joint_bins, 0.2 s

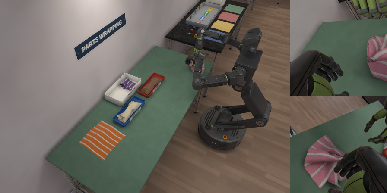R joints 74 38 -58 77 108 -96 -68, 495 -169 110, 0 0 -100, -32 95 0, 31, tips 15 24 124, 21 70 125, 4 70 125, -13 70 121, -28 73 109. L joints 77 38 -68 114 60 -76 41, 487 62 123, 5 -3 -100, -84 53 -6, 31, tips 15 -24 124, 21 -70 125, 4 -69 125, -12 -71 122, -28 -73 109. Torso joints 344. Base. Camera -4 1684 1407, 37 -58 -73, -85 -53 -1

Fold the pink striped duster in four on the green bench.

127 122 126 127 128 123 117 83 128 128 128 128 128 128 128 128 128 128 128 128 128 128 128 126 119 122 143 123 124 138 84 128 128 128 128 128 128 128 128 128 128 128 128 128 128 128 128 128 128 128
